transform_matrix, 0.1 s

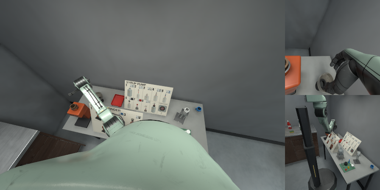R 498 568 228, 0 0 -100, 70 71 0, 59, tips 20 16 149, 31 94 150, 8 94 150, -14 48 80. Base. Head 12 57. Camera 98 14 961, 53 11 -84, 20 -98 0
matrix: -0.715 0.699 0.001 0.498 0.699 0.715 0.004 0.568 0.002 0.004 -1.000 0.228; gripper: 0.059; thumb: 0.020 0.016 0.149; index: 0.031 0.094 0.150; middle: 0.008 0.094 0.150; ring: -0.014 0.048 0.080
base: 0.000 0.000 0.000
head: 0.201 1.000

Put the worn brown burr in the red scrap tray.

matrix: -0.596 0.803 0.002 0.469 0.803 0.596 0.003 0.579 0.002 0.003 -1.000 0.248; gripper: 0.056; thumb: 0.020 0.018 0.149; index: 0.031 0.093 0.150
head: 0.200 0.998
